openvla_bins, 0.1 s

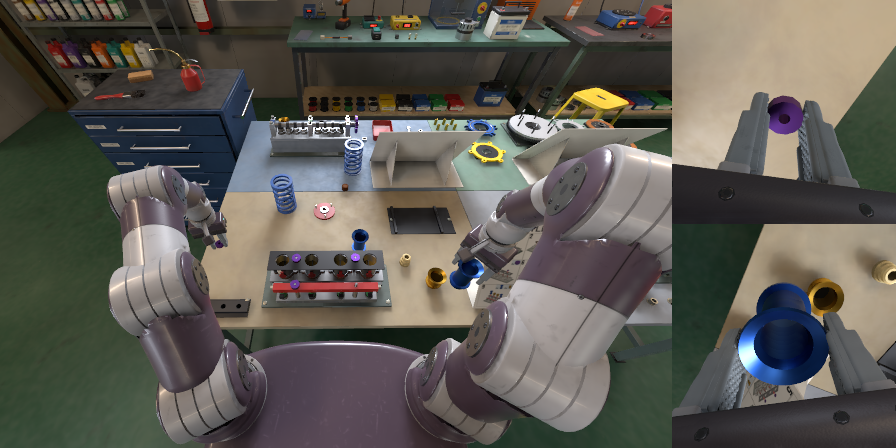R 339 113 653, -1 62 79, -62 -62 48, 61. L -386 63 854, -1 61 79, -96 20 -17, 26. Base. Head 0 52. Camera 1603, 0 -61 -79

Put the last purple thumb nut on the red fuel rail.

131 129 130 127 129 129 138 138 124 117 130 120 118 0 128 128 128 128 128
